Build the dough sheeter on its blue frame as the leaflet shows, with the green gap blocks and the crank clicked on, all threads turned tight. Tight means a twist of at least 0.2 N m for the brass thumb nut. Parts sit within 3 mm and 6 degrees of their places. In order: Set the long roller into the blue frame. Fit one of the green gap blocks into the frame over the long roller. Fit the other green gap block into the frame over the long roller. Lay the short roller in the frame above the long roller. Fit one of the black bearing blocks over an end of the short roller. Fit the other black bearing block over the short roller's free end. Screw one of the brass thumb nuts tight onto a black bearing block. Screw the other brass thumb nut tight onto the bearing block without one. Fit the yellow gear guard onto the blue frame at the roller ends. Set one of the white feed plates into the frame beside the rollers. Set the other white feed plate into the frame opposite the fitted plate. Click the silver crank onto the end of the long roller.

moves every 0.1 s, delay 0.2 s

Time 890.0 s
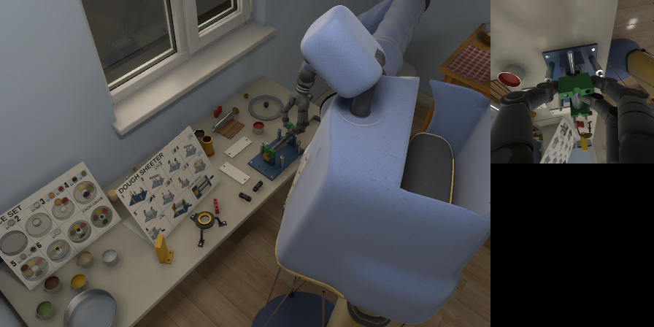C550 R555853600478593470560489421040t500468676i515539678m485521675e644692596

R500503499t500508498i500485498m500503501
R501500499
Rt500509497i500484497
Rt500509498
R500499499
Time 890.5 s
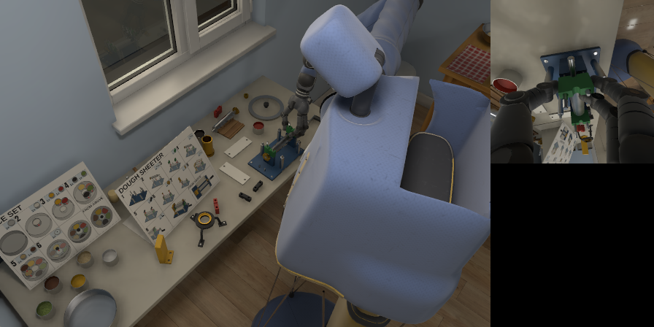C550 R555857600478593470560489421042t500467677i515539678m485524676e640692598

Rt500510497i500484497
Rt500505499i500492499
Rt500500499i500499500
Rt500498500i500501500m500502500
Rt500497500i500502500m500503500
Rt500496500i500503500m500505500
Rt500494500i500505500m500511501
Ri500505500m500511501
Ri500502500m500510501
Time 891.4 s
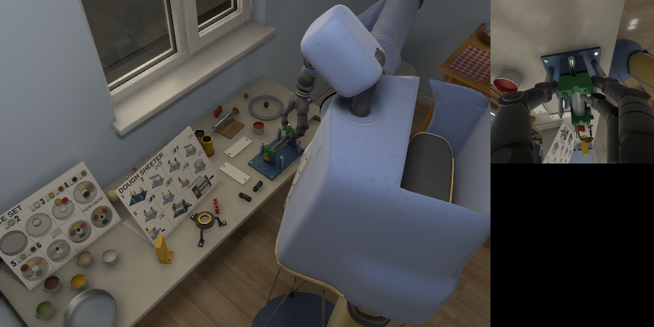C550 R555857600478593471560489421050t500463677i515542678m485527676e640692598

Ri500498500
Ri500495500m500503501
Ri500494500
Ri500496500
hold
